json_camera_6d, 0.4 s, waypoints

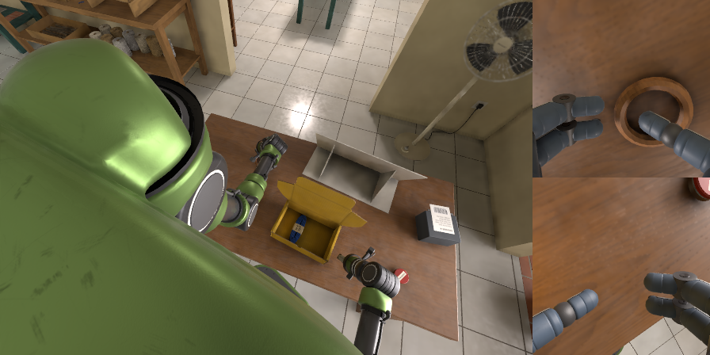R 337 352 834, 33 47 82, 69 48 -55, 40, tips 0 -29 129, 12 27 130, -12 28 130. L -6 -66 1103, 0 49 87, -60 -70 39, 30, tips 0 24 130, 12 -23 130, -12 -23 130. Base. Camera 1725, 0 -48 -88
{"right": {"position": [0.337, 0.352, 0.834], "rotation": [0.647, -0.745, 0.162, 0.686, 0.476, -0.550], "gripper": 0.040, "thumb": [0.000, -0.029, 0.129], "index": [0.012, 0.027, 0.130], "middle": [-0.012, 0.028, 0.130]}, "left": {"position": [-0.006, -0.066, 1.103], "rotation": [-0.803, 0.519, -0.292, -0.596, -0.703, 0.388], "gripper": 0.030, "thumb": [0.000, 0.024, 0.130], "index": [0.012, -0.023, 0.130], "middle": [-0.012, -0.023, 0.130]}, "base": [0.000, 0.000, 0.000]}

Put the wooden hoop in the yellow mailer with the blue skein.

{"right": {"position": [0.337, 0.352, 0.833], "rotation": [0.647, -0.745, 0.162, 0.686, 0.477, -0.550], "gripper": 0.040, "thumb": [0.000, -0.029, 0.129], "index": [0.012, 0.028, 0.130], "middle": [-0.012, 0.029, 0.130]}, "left": {"position": [-0.006, -0.061, 1.113], "rotation": [-0.803, 0.521, -0.289, -0.595, -0.704, 0.387], "gripper": 0.029, "thumb": [0.000, 0.024, 0.130], "index": [0.012, -0.023, 0.130], "middle": [-0.012, -0.023, 0.130]}, "base": [0.000, 0.000, 0.000]}
